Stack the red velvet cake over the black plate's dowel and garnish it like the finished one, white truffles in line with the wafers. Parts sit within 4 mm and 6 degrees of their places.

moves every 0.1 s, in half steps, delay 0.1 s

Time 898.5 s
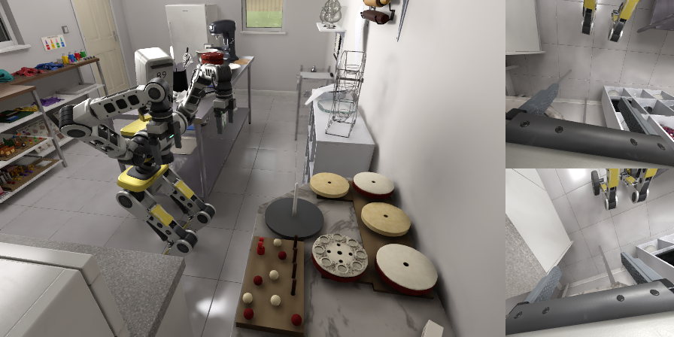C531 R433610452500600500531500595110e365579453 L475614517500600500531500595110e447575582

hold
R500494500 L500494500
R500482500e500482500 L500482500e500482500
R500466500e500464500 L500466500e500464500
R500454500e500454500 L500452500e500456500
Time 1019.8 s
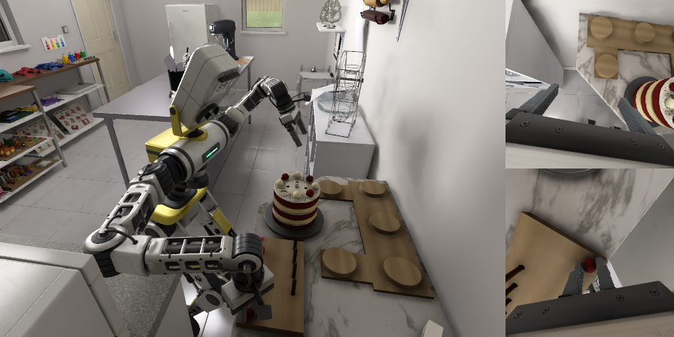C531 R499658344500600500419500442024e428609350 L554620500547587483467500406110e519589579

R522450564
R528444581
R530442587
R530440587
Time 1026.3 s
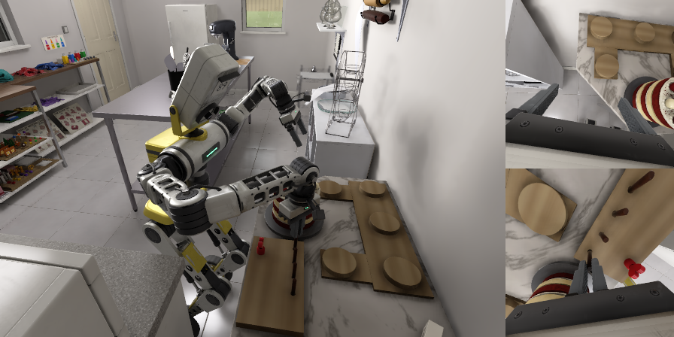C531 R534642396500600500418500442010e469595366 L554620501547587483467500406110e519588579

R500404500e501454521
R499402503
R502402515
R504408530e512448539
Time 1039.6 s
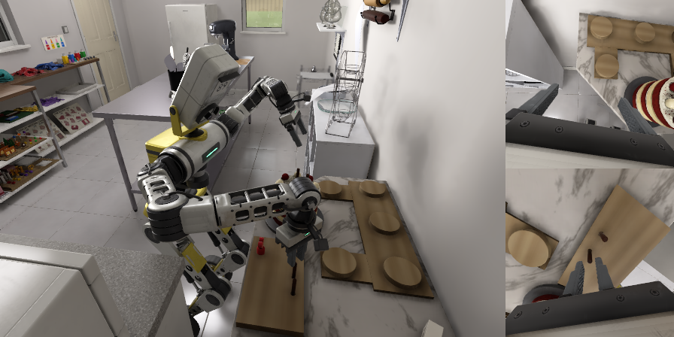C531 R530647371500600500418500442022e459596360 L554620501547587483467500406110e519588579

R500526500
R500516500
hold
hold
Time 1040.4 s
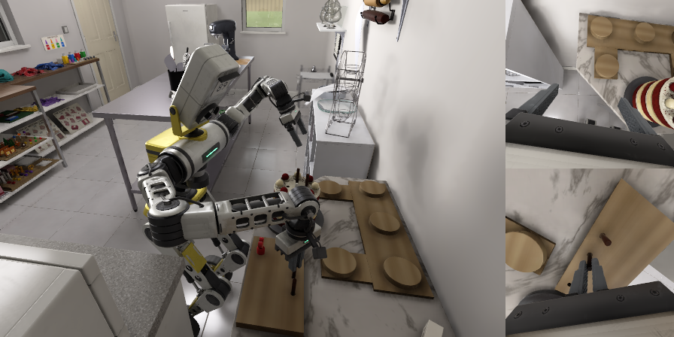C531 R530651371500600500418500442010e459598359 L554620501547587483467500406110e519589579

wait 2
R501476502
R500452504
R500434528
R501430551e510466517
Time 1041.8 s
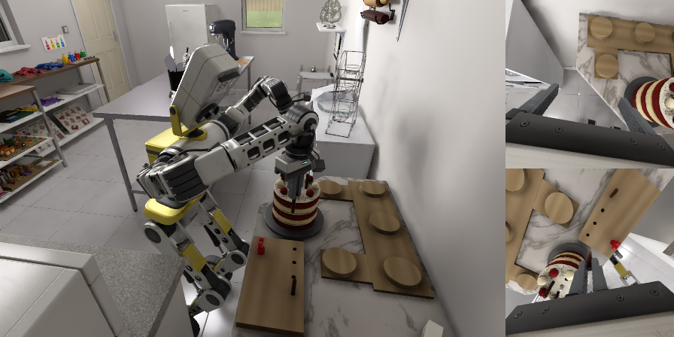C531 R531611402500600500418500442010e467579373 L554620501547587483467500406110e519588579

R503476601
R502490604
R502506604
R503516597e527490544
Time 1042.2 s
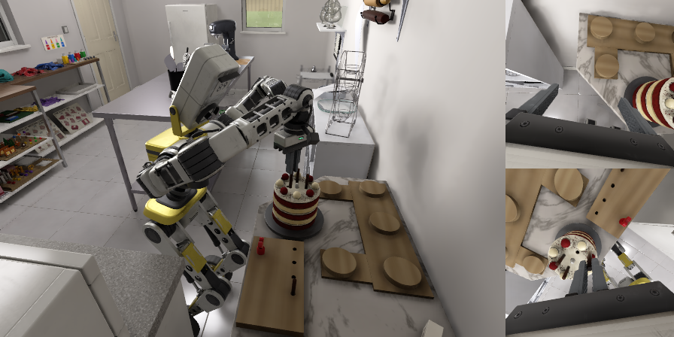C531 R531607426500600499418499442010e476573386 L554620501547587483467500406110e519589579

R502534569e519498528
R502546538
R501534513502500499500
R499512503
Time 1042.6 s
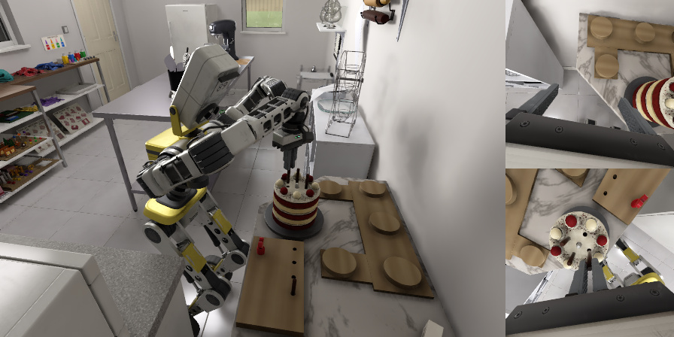C531 R532614437500600500418499442010e479574390 L554620501547587483467500406110e519589579

hold
hold
R502506499
R500512500
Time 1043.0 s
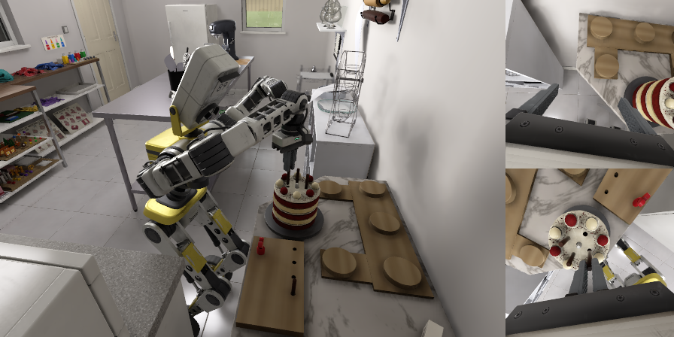C531 R532615437500600500418500442010e479574389 L554620501547587483467500406110e519589579

R500516500
R500516500
R500520500
R500522500
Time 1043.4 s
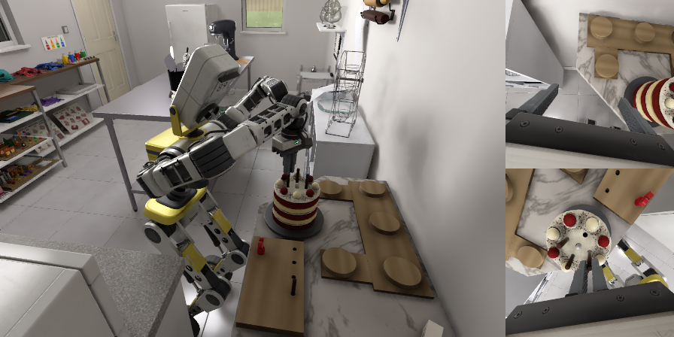C531 R532618437500600500418500442010e480575388 L554620501547587483467500406110e519589579

R500518500
R500512500
R500506500
hold
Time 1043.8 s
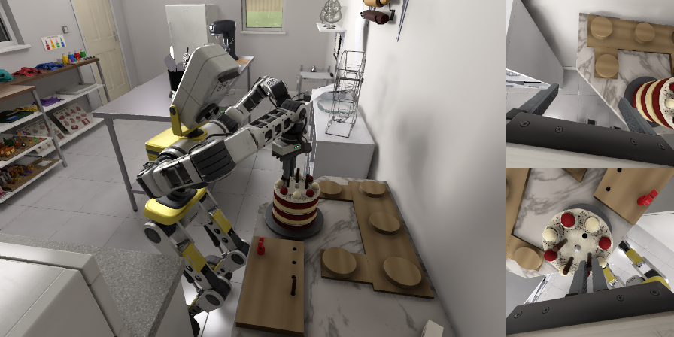C531 R532622437500600500418500442010e480577387 L554620501547587483467500406110e519589579

hold
R500500500500500500508
hold
hold
hold
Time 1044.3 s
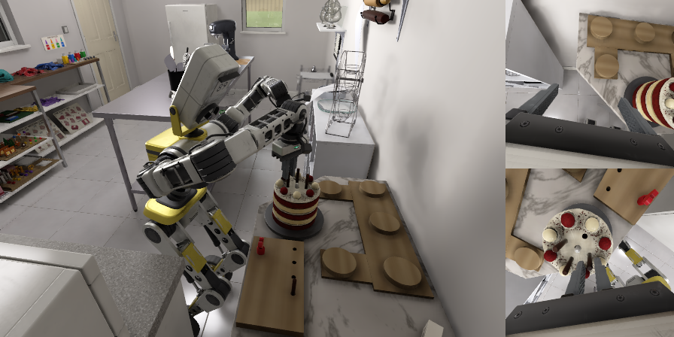C531 R532622437500600500418500442018e480577387 L554620501547587483467500406110e519589579

R500496500
R500482500
R499462498e493480511
R500440484e487474510
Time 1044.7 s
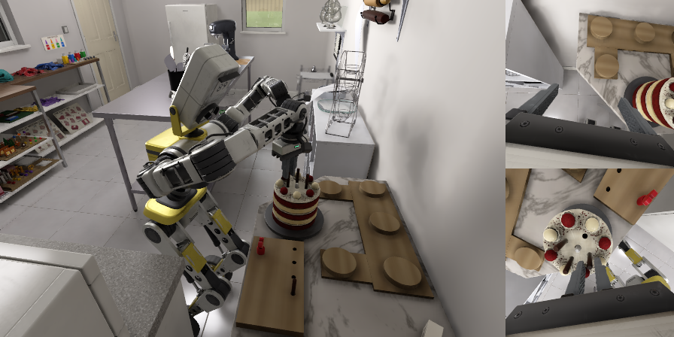C531 R532620437500600500418500442018e480577388 L554620501547587483467500406110e519589579

R498430466e483478503
R498448438e477490481
R496474413500500500504e472502461
R496498402e470514450
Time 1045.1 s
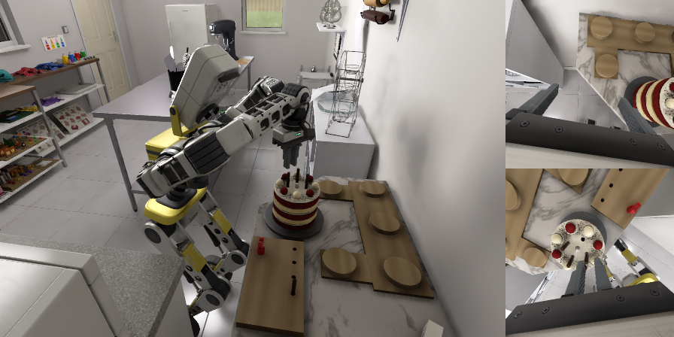C531 R531607427500600500418500442020e474573385 L554620501547587483467500406110e519588579

R496516402e469522449
R496532404e470526450
R495540407
R495548412
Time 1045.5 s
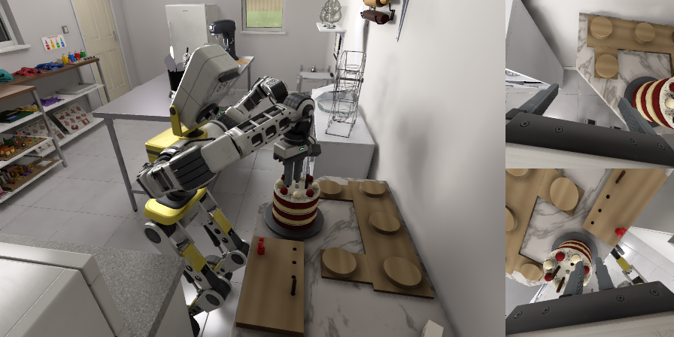C531 R530611406500600500418500442022e468579374 L554620501547587483467500406110e519589579

R498554415
R498554415
R496554416e473528467
R496554416
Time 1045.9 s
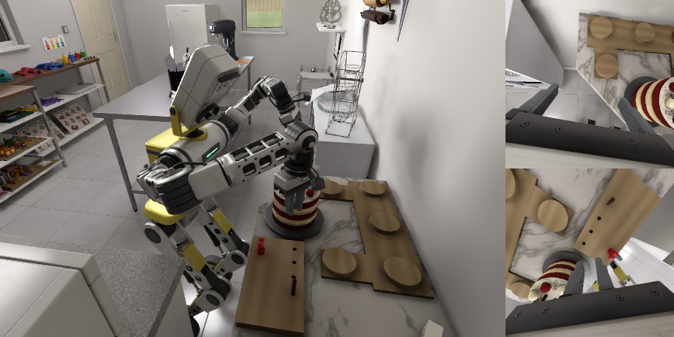C531 R529623387500600500418500442022e462586365 L554620501547587483467500406110e519589579

R496554416
R497554415
R499552417
R498548427
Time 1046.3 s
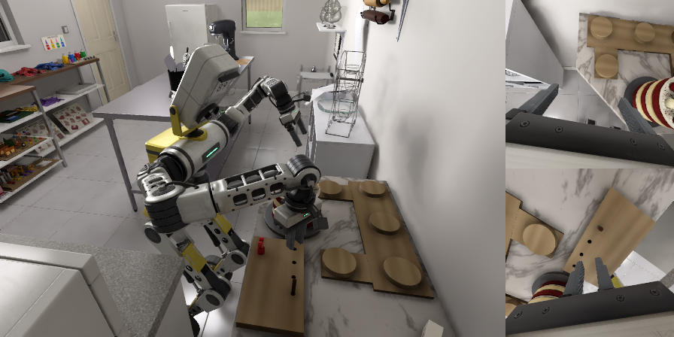C531 R529635369500600500418500442022e458594360 L554620501547587483467500406110e519589579

R497540441e489516490
R498522466
hold
R500500500
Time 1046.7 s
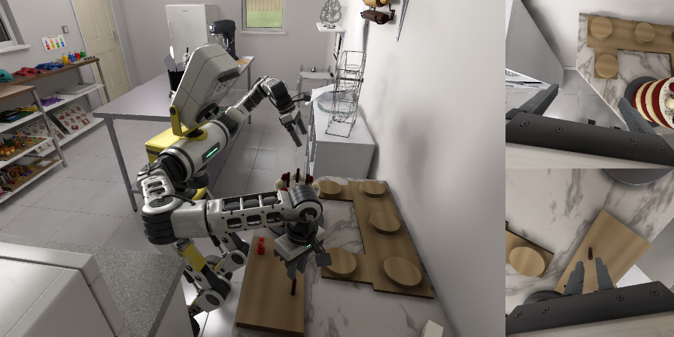C531 R528641358500600500418500442022e457596359 L554620501547587483467500406110e519589579

hold
R500502500
R498516501
R499532503
R498538501
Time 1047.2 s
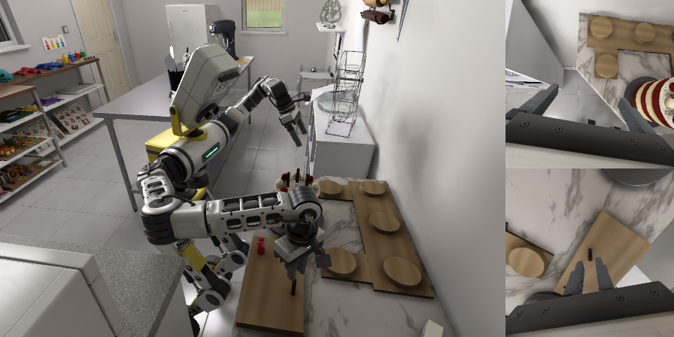C531 R528644359500600500418500442022e456597358 L554620501547587483467500406110e519589579

R500534500
R500526500500498500500
R500516500
hold
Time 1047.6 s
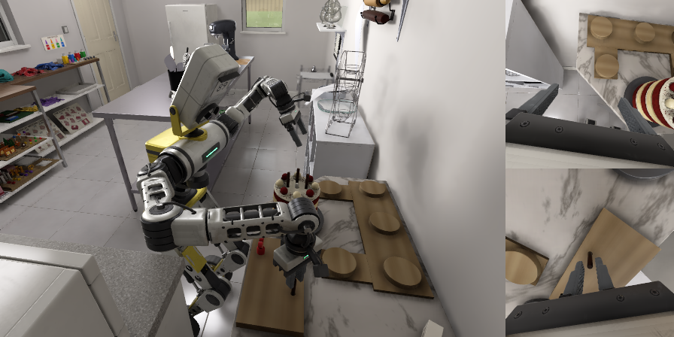C531 R528650359500600500419500442022e456600357 L554620501547587483467500406110e519589579

R500502500
R500500500500500500487
hold
hold
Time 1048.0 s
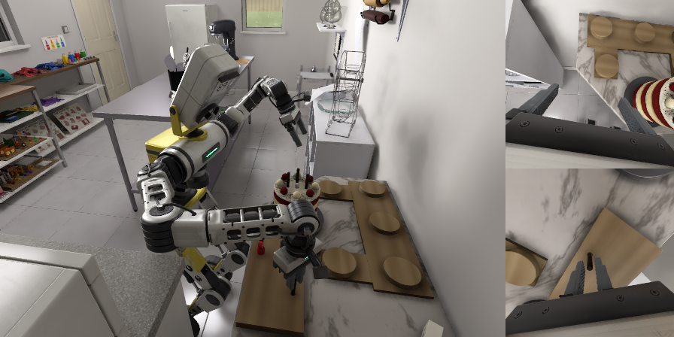C531 R528651359500600500419500442010e456600357 L554620501547587483467500406110e519588579

hold
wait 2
R500476500
R501454506
R504440530e510468513
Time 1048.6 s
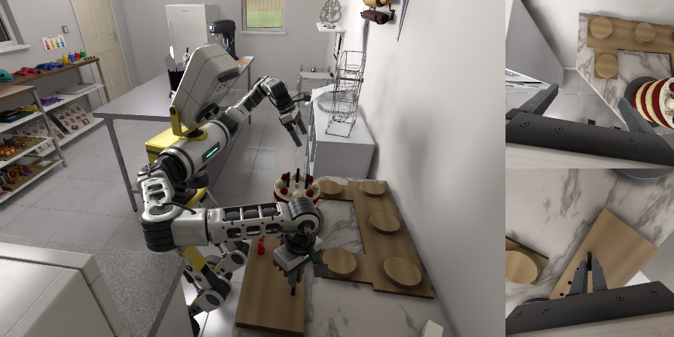C531 R528647359500600500419500442010e456599357 L554620500547587483467500406110e519589579

R508438556
R511434573
R511432575
R511432575
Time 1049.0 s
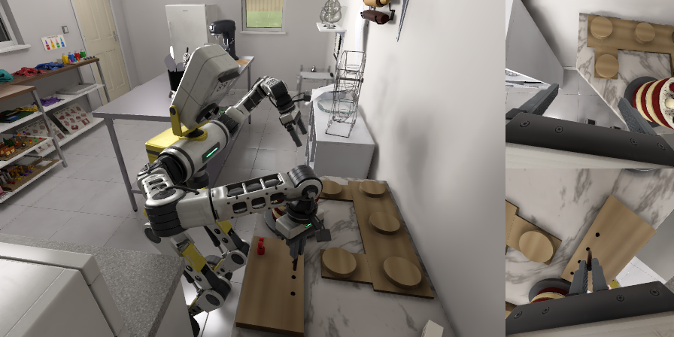C531 R530634371500600500419500442010e459593361 L554620501547587483467500406110e519589579

R511434575e527460533
R512432577e527458537
R512432577e529460541
R512434577e530462545
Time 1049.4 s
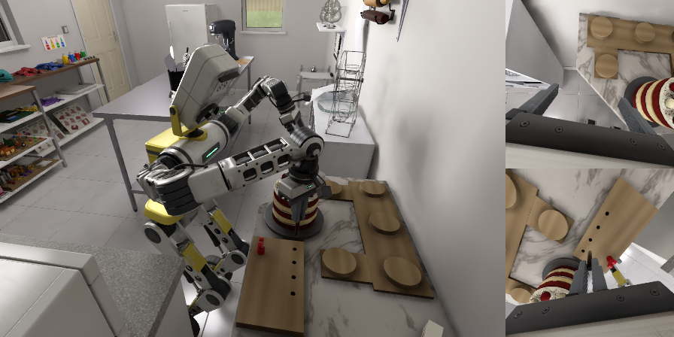C531 R533617389500600500419500442010e466582370 L554620501547587483467500406110e519588579

R510436578
R510440583
R512448586e526456562
R514466592e522458564
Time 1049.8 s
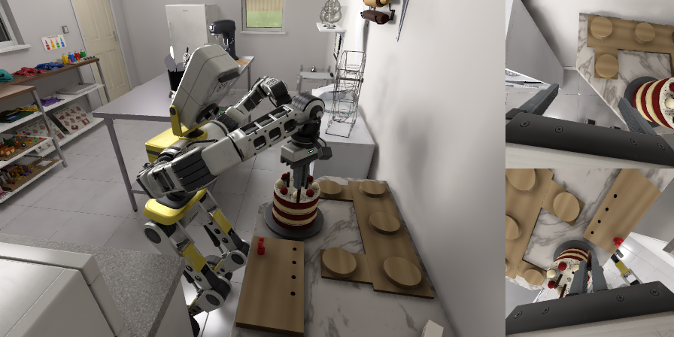C531 R535604407500600500419500442010e472574381 L554620500547587483467500406110e519589579

R514486597500502500500e526474559
R513520588e528494542
R511546573
R505558544
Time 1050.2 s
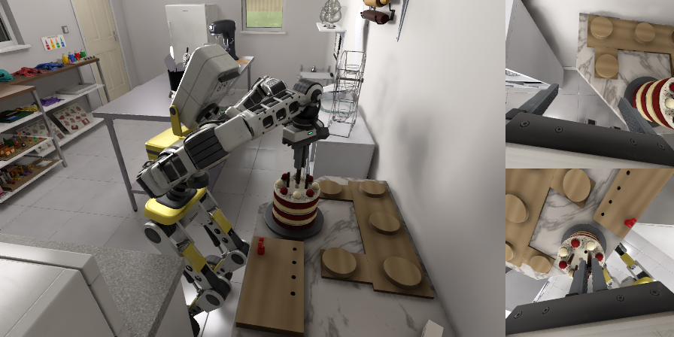C531 R538607426500600499418499442010e478571391 L554620501547587483467500406110e519588579

R503556517
R501536502
hold
hold
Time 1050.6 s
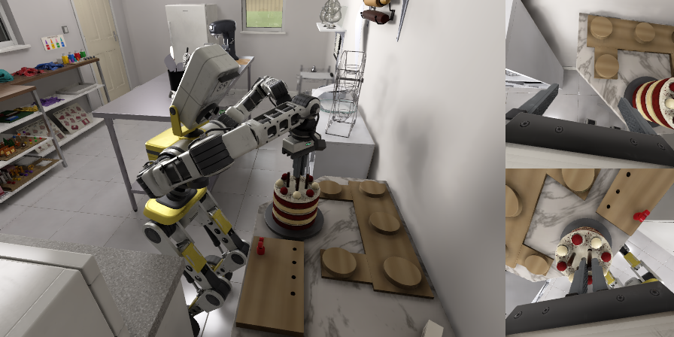C531 R538615428500600500418500442010e479574389 L554620500547587483467500406110e519589579

hold
R499506498
R499510498
R500514500
R502516499
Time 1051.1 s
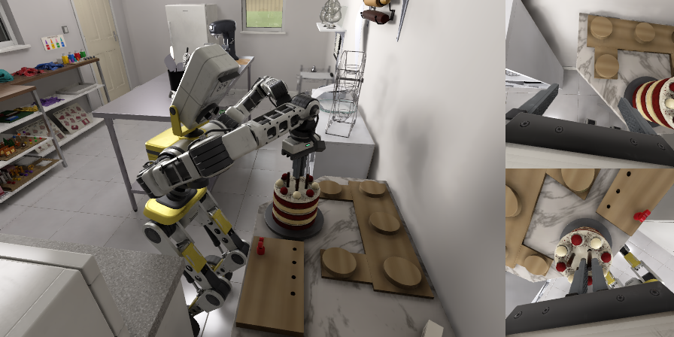C531 R538616428500600500418500442010e479575388 L554620501547587483467500406110e519589579

R502520499
R500522500
R500518500e499500498
R500512500
